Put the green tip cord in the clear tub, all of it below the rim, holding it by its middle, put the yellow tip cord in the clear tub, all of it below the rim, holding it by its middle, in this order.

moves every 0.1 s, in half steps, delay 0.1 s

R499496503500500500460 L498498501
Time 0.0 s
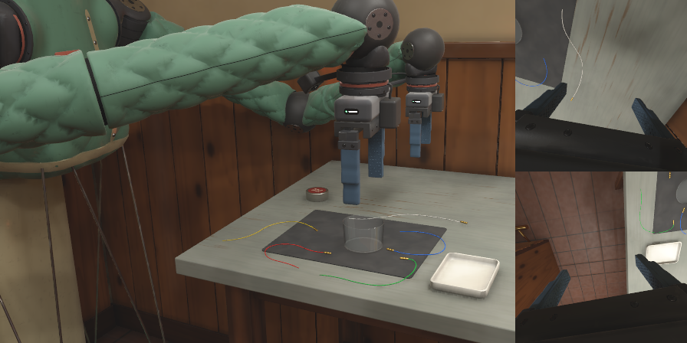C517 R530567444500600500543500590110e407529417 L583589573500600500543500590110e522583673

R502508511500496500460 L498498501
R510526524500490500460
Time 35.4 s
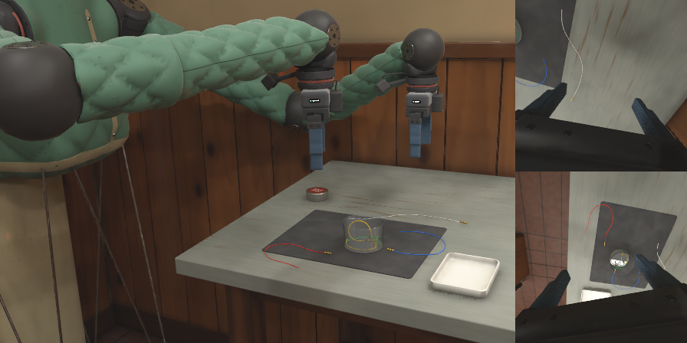C517 R521575512500600500514500599110e427524428 L583590573500600500543500590110e522583672

done
